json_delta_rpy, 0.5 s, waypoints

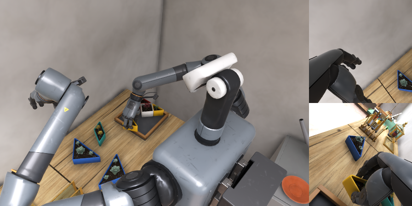R 510 -160 111, 0 -1 -100, -21 98 -1, 30, tips 17 22 123, 25 66 124, 6 71 125, -14 42 57. L 521 198 469, -1 0 -100, -100 0 1, 96, tips 17 13 122, 29 -106 123, 6 -107 125, -18 -107 121. Base. Camera -106 417 1117, 45 -54 -71, -73 -68 6

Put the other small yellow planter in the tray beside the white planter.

{"right": {"position": {"x": 27.4, "y": -35.7, "z": 7.1}, "rotation": {"roll": 0.4, "pitch": -0.3, "yaw": -34.8}, "grip": 0.16, "thumb": {"thumb_x": 1.7, "thumb_y": 16.7, "thumb_z": -3.9}, "index": {"index_x": -0.9, "index_y": -6.7, "index_z": -2.2}, "middle": {"middle_x": 0.0, "middle_y": -10.6, "middle_z": -3.5}, "ring": {"ring_x": 0.2, "ring_y": -0.6, "ring_z": 0.4}}, "left": {"position": {"x": -0.3, "y": -0.2, "z": 0.2}}}
